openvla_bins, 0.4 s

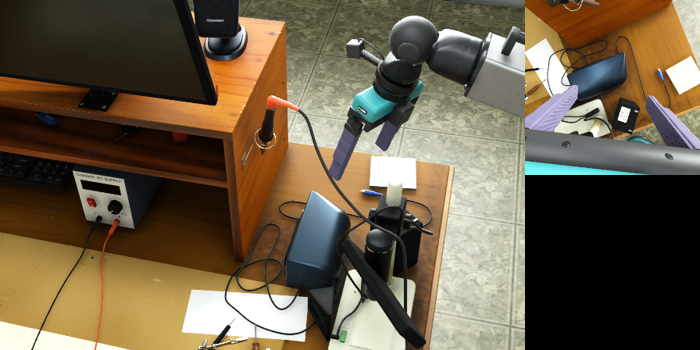R 174 -33 1364, -21 64 74, 72 -41 56, 118. Camera 1149, -4 -74 -67

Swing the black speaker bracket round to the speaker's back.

125 128 134 123 132 157 235
